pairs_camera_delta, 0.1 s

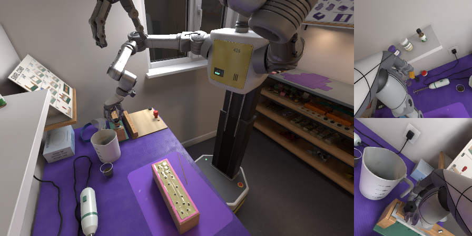R -340 7 924, 1 82 58, -89 27 -37, 20, tips 16 33 134, 26 70 135, 7 68 134, -11 47 60. L -149 -218 450, 1 82 58, 74 -39 54, 104, tips 9 10 133, 25 -112 135, 6 -113 135, -11 -113 131. Base. Camera 687, -1 -82 -58

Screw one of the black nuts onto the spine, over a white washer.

R: position x=+0 y=+3 z=+2 rotation rx=+0.4 ry=+11.7 rz=+7.7 grip=-15 thumb thumb_x=-1 thumb_y=+16 thumb_z=-5 index index_x=-2 index_y=-10 index_z=-3 middle middle_x=+0 middle_y=-4 middle_z=-1 ring ring_x=+0 ring_y=+0 ring_z=+0 | L: position x=+0 y=+0 z=+0 | base forward=+0 left=+0 turn_left=+0.0
